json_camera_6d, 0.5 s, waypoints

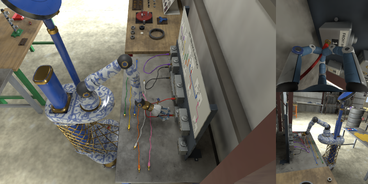R 235 179 1389, 89 41 22, 21 8 -97, 2, tips 0 -8 133, 7 4 126, -8 6 133. Base. Camera 1305, -3 -59 -81
{"arm": {"position": [0.235, 0.179, 1.389], "rotation": [0.415, -0.910, 0.015, 0.210, 0.079, -0.974], "gripper": 0.002, "thumb": [0.000, -0.008, 0.133], "index": [0.007, 0.004, 0.126], "middle": [-0.008, 0.006, 0.133]}, "base": [0.000, 0.000, 0.000]}

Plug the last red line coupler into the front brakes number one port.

{"arm": {"position": [0.251, 0.177, 1.387], "rotation": [0.412, -0.911, 0.015, 0.209, 0.079, -0.975], "gripper": 0.015, "thumb": [0.000, 0.013, 0.114], "index": [-0.011, -0.006, 0.111], "middle": [0.019, -0.010, 0.103]}, "base": [0.000, 0.000, 0.000]}
